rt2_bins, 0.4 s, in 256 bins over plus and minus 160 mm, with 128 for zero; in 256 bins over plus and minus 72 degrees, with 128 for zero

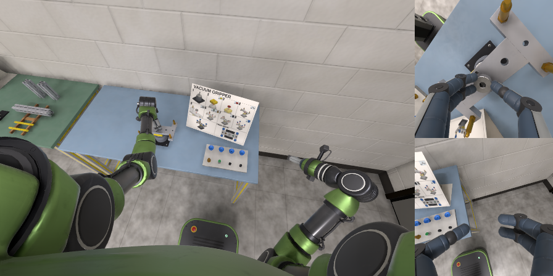R 443 -329 332, 59 -13 -80, -20 -98 1, 44, tips 0 -31 129, 12 30 131, -12 30 131. L 629 423 131, -11 -9 -99, 74 66 -15, 22, tips 0 19 144, 12 -19 146, -12 -20 146. Base. Camera 102 14 969, 51 9 -85, 18 -98 0

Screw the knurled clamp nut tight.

0 128 128 128 128 128 128 167 128 128 128 128 128 128 128 128 128 128 128 128 128 128 124 241 128 134 132 128 123 130 128 123 130 128 128 128
